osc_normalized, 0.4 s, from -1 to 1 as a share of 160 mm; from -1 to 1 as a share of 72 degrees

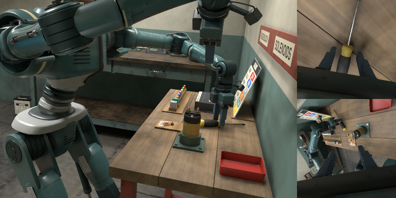R 525 -41 343, -14 66 -74, 15 -72 -67, 55. L 501 318 28, -1 0 -100, 61 -79 -1, 50. Base. Camera 705 -766 428, -41 86 -30, 89 45 6

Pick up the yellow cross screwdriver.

[0.000, 0.000, 0.000, 0.000, 0.000, 0.000, 0.00, 0.001, 0.000, -0.057, 0.000, 0.000, 0.000, 0.09, 0.000, 0.000, 0.000]
